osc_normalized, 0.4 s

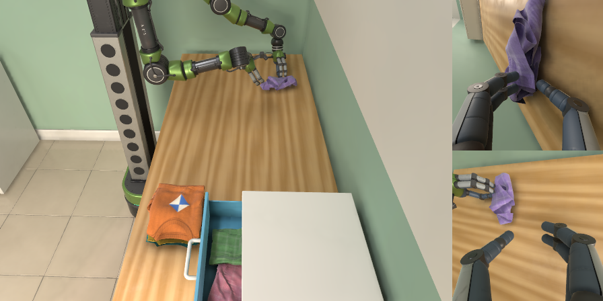R 537 -51 923, 48 30 -82, 24 -95 -21, 45, tips 0 -32 145, 12 30 146, -12 30 146. L 673 149 814, 16 -82 -55, -11 54 -84, 28, tips 0 23 145, 12 -22 147, -12 -22 147. Base. Camera 454 -1487 1765, -4 74 -67, 100 4 -1

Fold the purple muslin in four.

[0.000, 0.000, 0.000, 0.000, 0.000, 0.000, 0.28, 0.000, 0.000, 0.000, 0.000, 0.000, 0.000, 0.000, 0.000, 0.000, -0.007, -0.038, 0.017, 0.000, 0.000, 0.000, 0.56, 0.000, 0.000, 0.000, 0.000, 0.000, 0.000, 0.000, 0.000, 0.000, 0.000, 0.000, 0.000]
